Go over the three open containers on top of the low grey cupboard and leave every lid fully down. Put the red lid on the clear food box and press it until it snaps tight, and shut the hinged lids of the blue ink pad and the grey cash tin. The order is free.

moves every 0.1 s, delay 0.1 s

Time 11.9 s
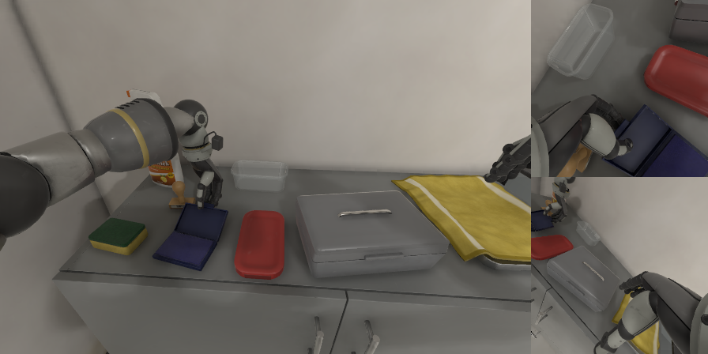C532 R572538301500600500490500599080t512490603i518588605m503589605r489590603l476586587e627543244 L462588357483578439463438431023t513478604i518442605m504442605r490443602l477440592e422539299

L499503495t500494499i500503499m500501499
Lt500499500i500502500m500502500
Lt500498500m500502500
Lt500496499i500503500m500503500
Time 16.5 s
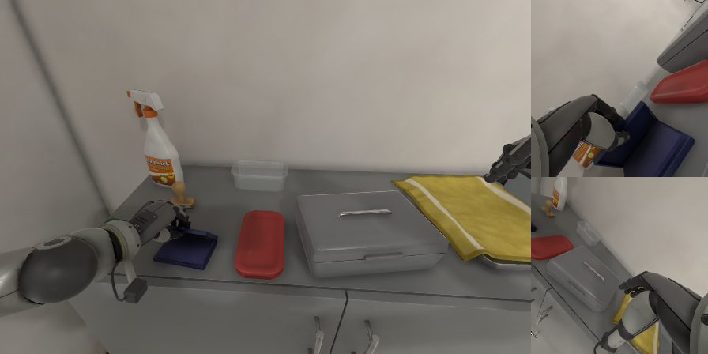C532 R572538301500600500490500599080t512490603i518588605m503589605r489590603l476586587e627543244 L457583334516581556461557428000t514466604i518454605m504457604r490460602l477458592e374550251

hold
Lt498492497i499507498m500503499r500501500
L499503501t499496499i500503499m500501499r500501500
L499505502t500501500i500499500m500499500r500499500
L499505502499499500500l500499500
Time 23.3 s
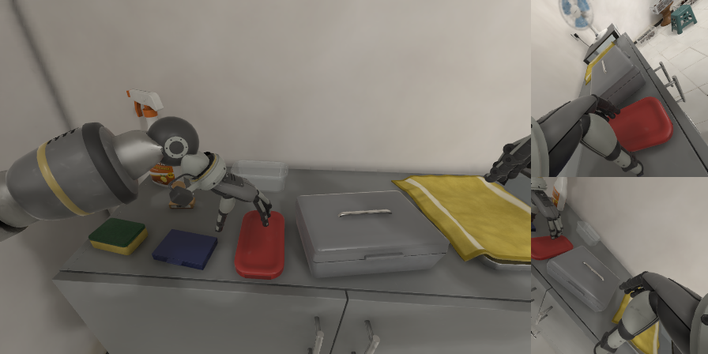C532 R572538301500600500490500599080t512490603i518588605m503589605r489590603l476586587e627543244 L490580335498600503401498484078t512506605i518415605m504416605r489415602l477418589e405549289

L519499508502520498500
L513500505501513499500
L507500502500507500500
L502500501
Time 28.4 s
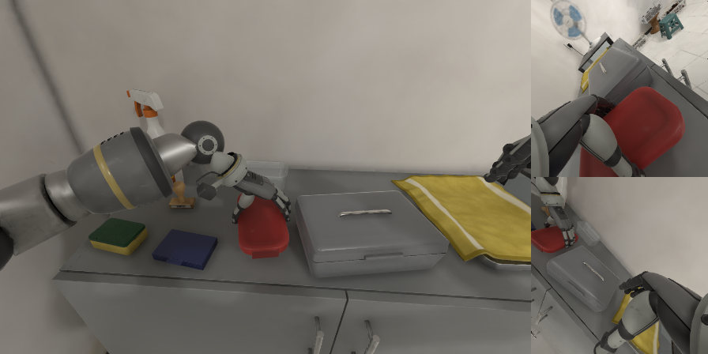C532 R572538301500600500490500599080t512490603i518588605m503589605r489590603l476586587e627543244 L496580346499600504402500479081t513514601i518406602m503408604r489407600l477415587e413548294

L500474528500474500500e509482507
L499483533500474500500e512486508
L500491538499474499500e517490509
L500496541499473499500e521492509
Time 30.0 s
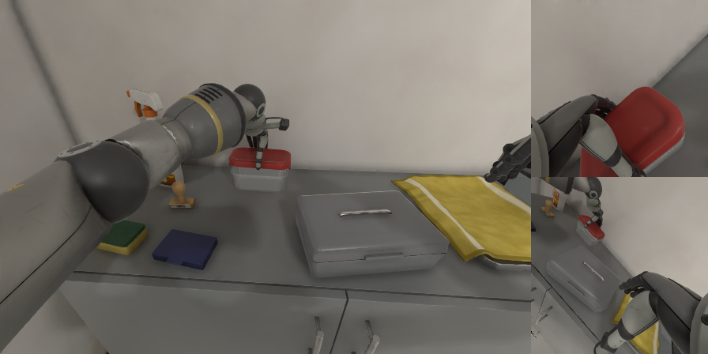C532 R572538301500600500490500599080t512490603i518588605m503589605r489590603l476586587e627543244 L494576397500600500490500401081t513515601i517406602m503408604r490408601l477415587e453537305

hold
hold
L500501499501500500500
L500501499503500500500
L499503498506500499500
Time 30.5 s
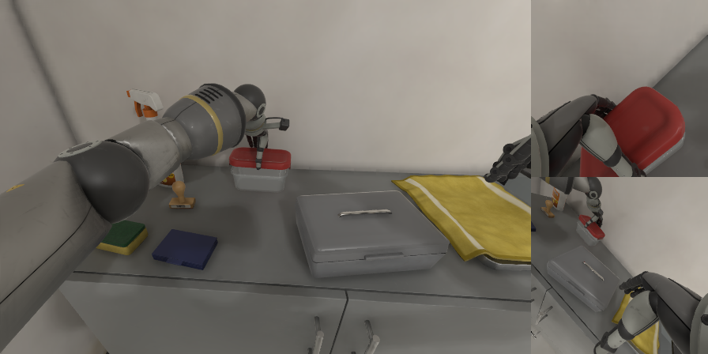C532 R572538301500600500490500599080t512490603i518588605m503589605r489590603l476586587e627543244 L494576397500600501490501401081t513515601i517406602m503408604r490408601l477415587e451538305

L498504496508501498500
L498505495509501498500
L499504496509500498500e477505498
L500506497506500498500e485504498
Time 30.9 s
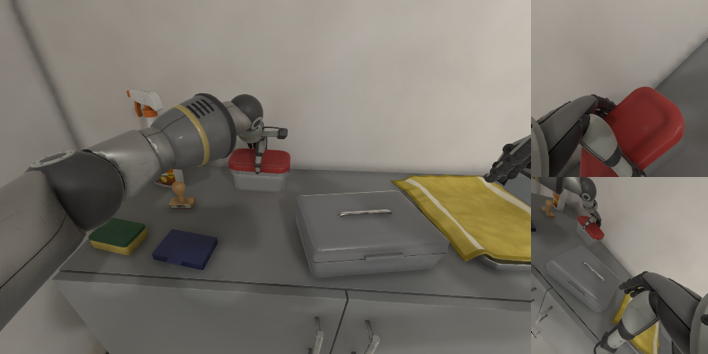C532 R572538301500600500490500599080t512490603i518588605m503589605r489590603l476586587e627543244 L494577395502599513489514402081t513515601i517406602m503408604r490408601l477415587e440541304

L500508498e493504498
L500508500501500499500
L501507501
L500505503500500500500t498497501i500506502m501503501r499503501
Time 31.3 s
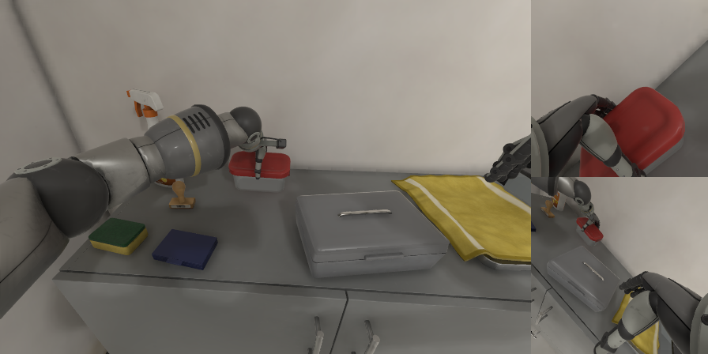C532 R572538301500600500490500599080t512490603i518588605m503589605r489590603l476586587e627543244 L494581395504598518490518402081t513515601i517406602m503408604r490408601l477415587e439543304

L501502505
L501501505499500500500
L501501503497500500500
L500503502495500501500
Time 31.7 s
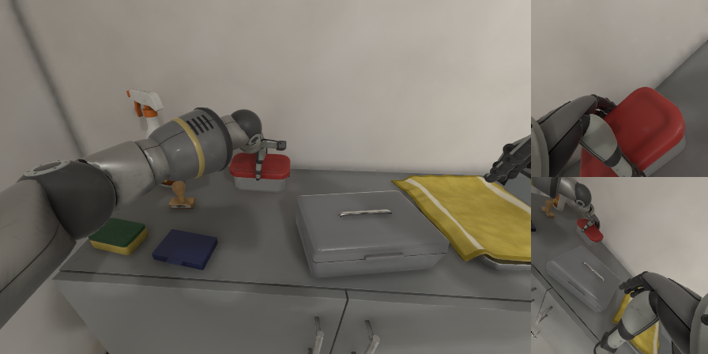C532 R572538301500600500490500599080t512490603i518588605m503589605r489590603l476586587e627543244 L494582397504599516490516402081t512516600i518407602m504408604r489408601l477415587e442543304

L500503502494500501500
L500504502493500501500
L500503501493500501500
L500503500495500501500
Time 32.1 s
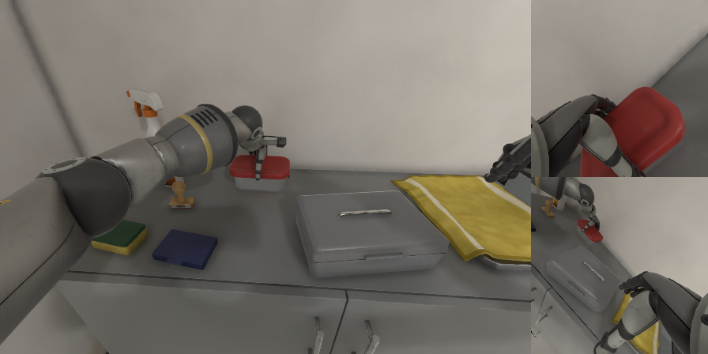C532 R572538301500600500490500599080t512490603i518588605m503589605r489590603l476586587e627543244 L494583397502600507489507401081t512516600i518407602m504408604r489408601l477415587e448542305

L500503500497500501500
L500501501498500500500
hold
L500501500
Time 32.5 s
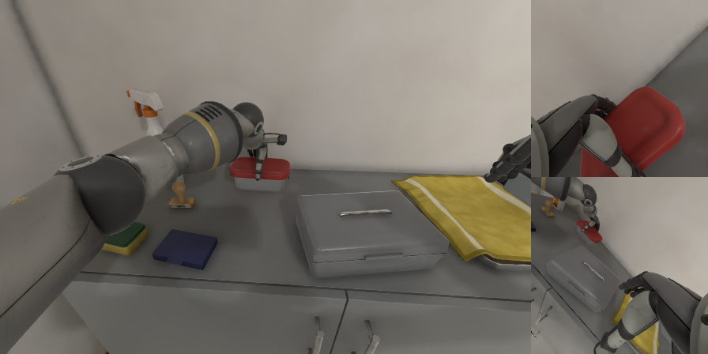C532 R572538301500600500490500599080t512490603i518588605m503589605r489590603l476586587e627543244 L494584397502600502489502401081t512516600i518407602m504408604r489408601l477415587e451541305

Lt500496501i500504502m499502500r501503501
hold
L500502500
L500504500
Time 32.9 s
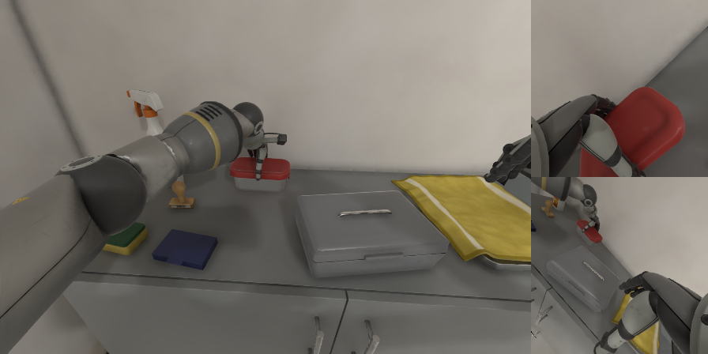C532 R572538301500600500490500599080t512490603i518588605m503589605r489590603l476586587e627543244 L494584397502600502489503401081t512515600i518406602m503408604r489408601l477415587e451542305

L500505500
L500507500
L500509500
L499510500
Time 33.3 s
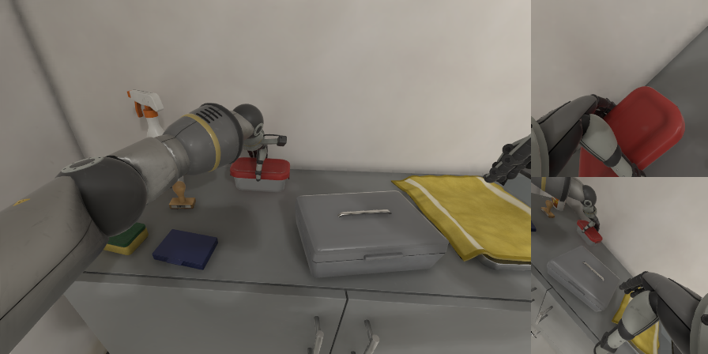C532 R572538302500600500490500599080t512490603i518588605m503589605r489590603l476586587e627544245 L494585398502600503489504401081t513515600i518405601m503408604r490408601l477415587e451542305

L499511500
L500512500
L500512500
hold
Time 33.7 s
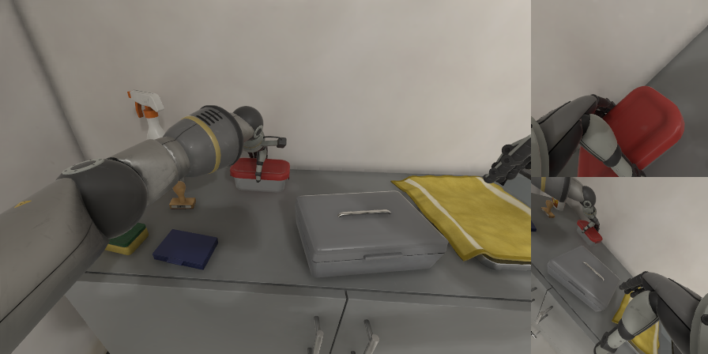C532 R572538302500600500490500599080t512490603i518588605m503589605r489590603l476586587e627544245 L494585398502600504489504401081t512515600i517405601m503408604r490408601l476414587e451543305

hold
R500501502 L500502501499500500500t500494502i500508503r500501500
hold
hold
hold
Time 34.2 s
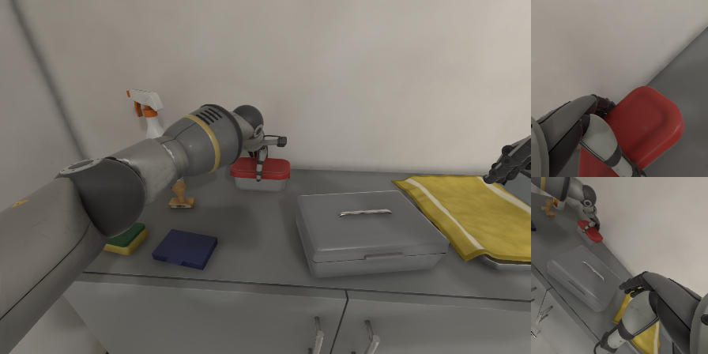C532 R572538301500600500490500599080t512490603i518588605m503589605r489590603l476586587e627544244 L494585398502600504489504401081t513514601i517405601m503408604r489408601l477414587e450543305

hold
hold
L500501501500500500500
Lt498496501m501504501
L500501500
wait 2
Lt499498500i500503501m500502500r500501500
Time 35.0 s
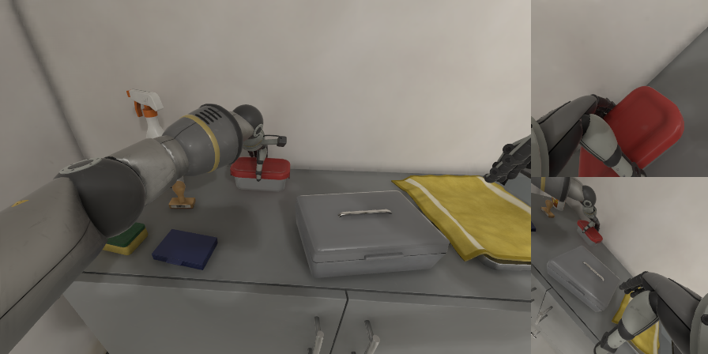C532 R572538301500600500490500599080t512490603i518588605m503589605r489590603l476586587e627543244 L494585398502600504489504401081t513515600i517404601m503407604r489407600l477414587e450542305

Lt501500500i499500500m499500500r500499500
Lt500501500i500499500m500499500
Li500499499m500499499r500499499l500499499
Lt500501499m500499499r500499499
Lt499501499i500498499m500498499r500498498l500498499
Lt502505496i500494495m500494496r500494496l500495497
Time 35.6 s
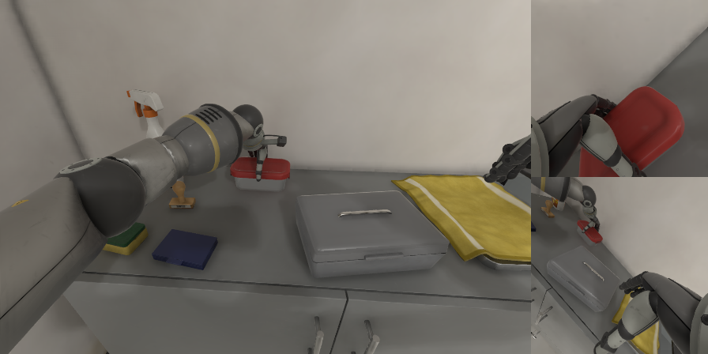C532 R572538301500600500490500599080t512490603i518588605m503589605r489590603l476586587e627543244 L494584398502600504489505401081t513517599i517402600m503405603r489405599l477415587e450542305

Lt501508495i500495495m500493496r500493496l500490493
Lt499506496i500495493m500494496l499489491
Lt498501499i500499497l499491493
Li501500500
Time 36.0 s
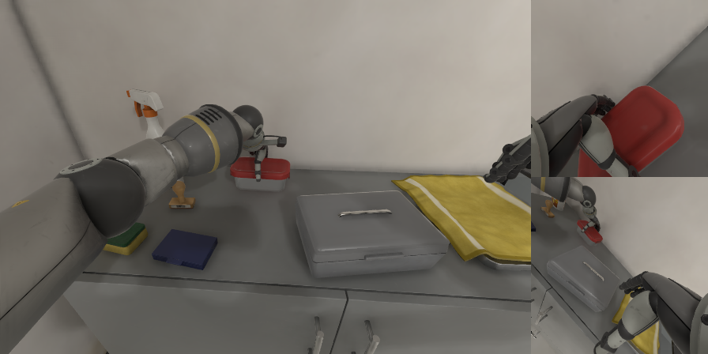C532 R572538301500600500490500599080t512490603i518588605m503589605r489590603l476586587e627543244 L494585398502600504489504401081t513524596i517397594m503399598r489399596l477405581e450542305

Lr500499499
L500500500499500500500i500502502l500498498
L499499499
L499491497499500501500
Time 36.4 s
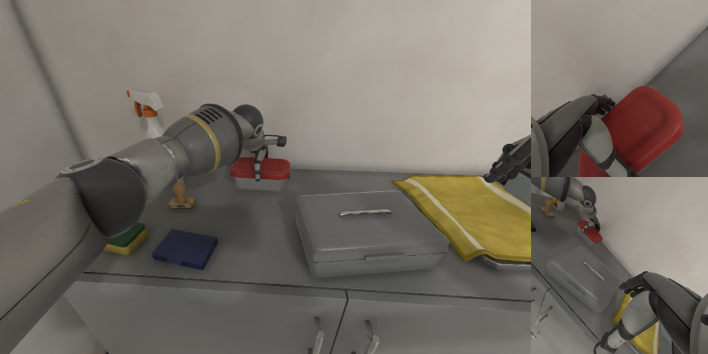C532 R572538301500600500490500599080t512490603i518588605m503589605r489590603l476586587e627543244 L494584397502600503489503401081t512522596i518398597m503398598r489398595l477402578e450542305

L498480495
L497469487499500500500t500504497i500497497m500496497r500496497l499497497
L493465474t500507494i500493494m500493494r500493495l499495495
L490462463t500508493i500492493m500492493r500492494l498493492
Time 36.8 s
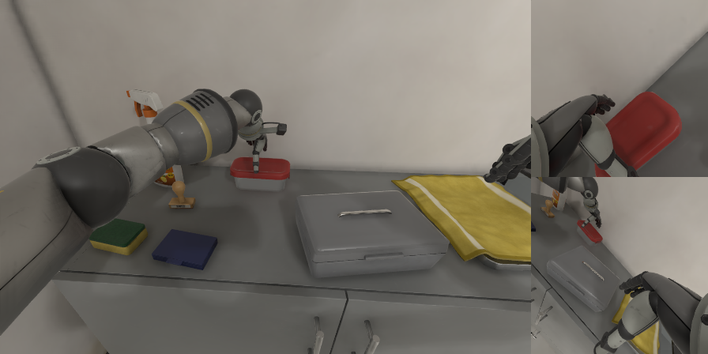C532 R572538301500600500490500599080t512490603i518588605m503589605r489590603l476586587e627543244 L493573391502600502489502401081t512526594i518396594m503395595r489395592l476401577e441538304

L489461457l498494493e454483493
L489462457i500497498e460482491
L489465459r500499499e468484490
L492473469
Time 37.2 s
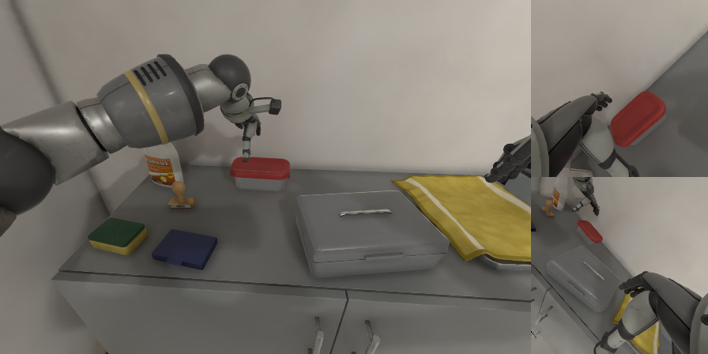C532 R572538301500600500490500599080t512490603i518588605m503589605r489590603l476586587e627543244 L488557373502600503489503401081t512531589i518390590m503390591r489389588l474396571e424531300

L496484482
L499495493
hold
hold
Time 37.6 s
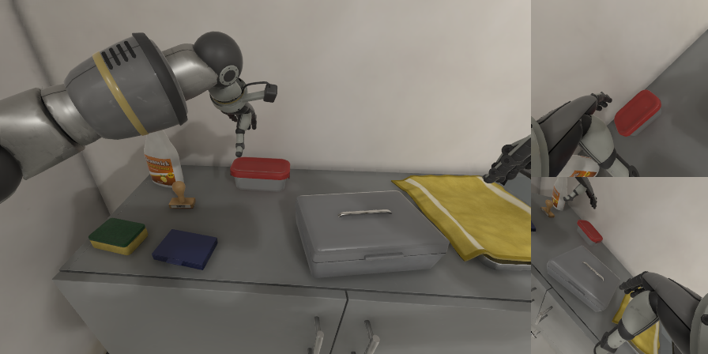C532 R572539301500600500490500599080t512490603i518588605m503589605r489590603l476586587e627543244 L487553368502600502489502401081t512531589i518390590m503390591r489389588l474395571e421529299

hold
hold
L500501500
hold
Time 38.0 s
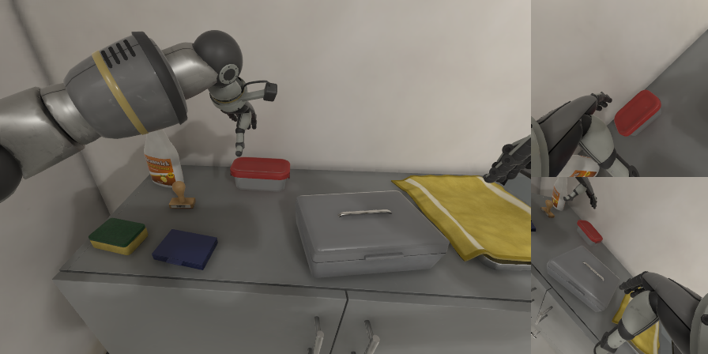C532 R572538301500600500490500599080t512490603i518588605m503589605r489590603l476586587e627543244 L487552368502600502489502401081t512531589i518390590m503390591r489389588l474395571e421529299

hold
hold
hold
hold
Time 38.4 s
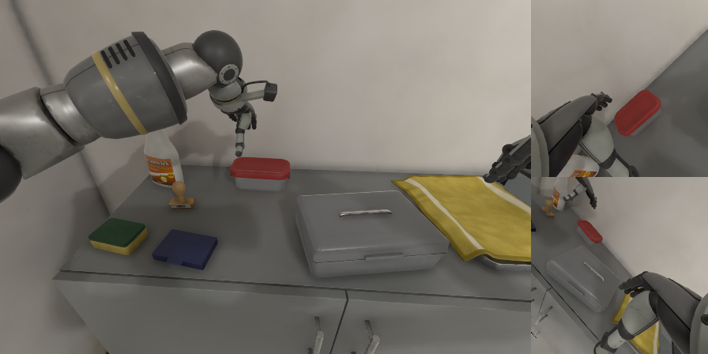C532 R572538301500600500490500599080t512490603i518588605m503589605r489590603l476586587e627543244 L487552368502600502489502401081t512531589i518390590m503390591r489389588l474395571e421529299

hold
hold
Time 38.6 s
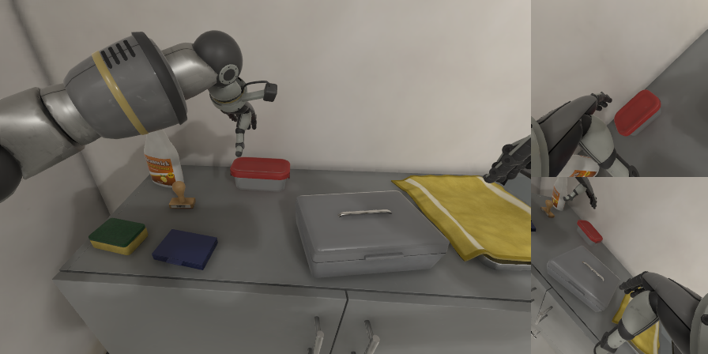C532 R572538301500600500490500599080t512490603i518588605m503589605r489590603l476586587e627544244 L487552368502600502489502401081t512531589i518390590m503390591r489389588l474395571e421529299

hold
hold
hold
hold
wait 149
done
